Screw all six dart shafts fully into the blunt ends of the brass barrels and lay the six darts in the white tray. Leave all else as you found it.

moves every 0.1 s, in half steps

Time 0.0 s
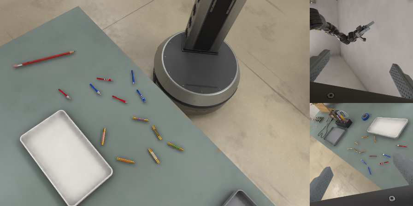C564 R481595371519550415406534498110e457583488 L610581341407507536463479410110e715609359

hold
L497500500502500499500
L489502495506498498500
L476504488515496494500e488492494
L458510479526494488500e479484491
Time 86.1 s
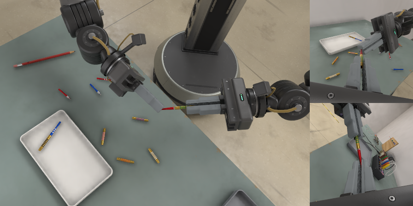C564 R521630304574515434478413456003e454608413 L535627305403525498504522598006e642617354

R503500500526494501500 L501500502380532498500
R501500502526494501500 L501500502380532498500
R502500499526494501500 L501500502380530498500
R502500499524494500500e506474481 L501500502380530498500
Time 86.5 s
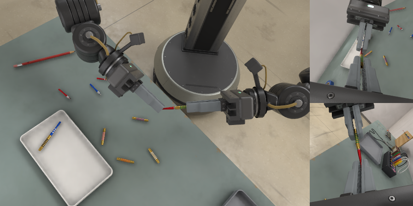C564 R521631305577526442481422440003e455604410 L535627305403525498521585549006e646614352

R502498499524494500500 L500498500380530498500
R500500500526494501500 L500500500379532497500
R500500500526494501500 L500498500380532498500
R501500502526494501500 L501500502380532498500
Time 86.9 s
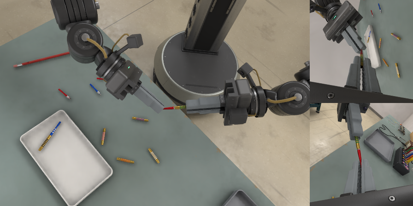C564 R521631305579536450484433427003e457600406 L534627305403525498524592468006e650610351

R503500500524494500500 L502500499380532498500
R502500499524494500500 L502500499380532498500
R502500499526494498500 L500500500378532499500
R500498500526494501500 L500500500378530499500e504464499
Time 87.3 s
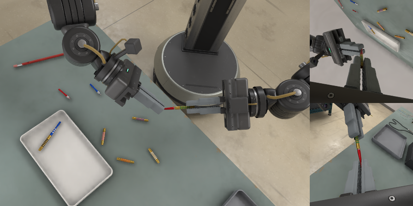C564 R521631305581543461488447416003e460596401 L535627305403525498511538408006e651605350

R501500502526494501500 L501500502380530498500
R503498500524494500500 L501498502380532498500
R501500502526494498500 L500500500382532497500
R500500500524494500500 L500500500380532498500
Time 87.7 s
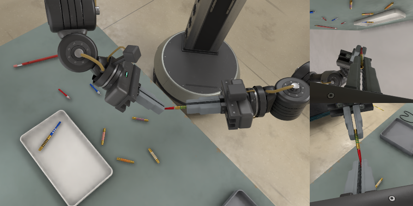C564 R521631305582549472491462408003e465592394 L535627305403525498491460409006e650598351

R500500500526494501500 L500500500378532499500
R503498500526494501500 L502500499378532499500
R503500500526494501500 L502500499377532498500
R501500502524492500500 L502500499379532497500
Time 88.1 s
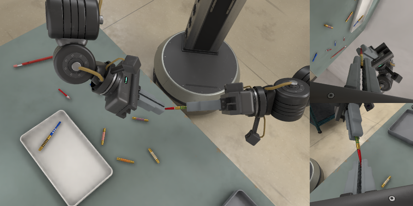C564 R521631305583553483495476403003e471587387 L535627305403525498478411460006e647594352

R500500500524492500500 L500500500380530498500
R500500500524494500500 L500500500388528499500
R500498500517496500500 L500500500424520501500
L500498500467510499500
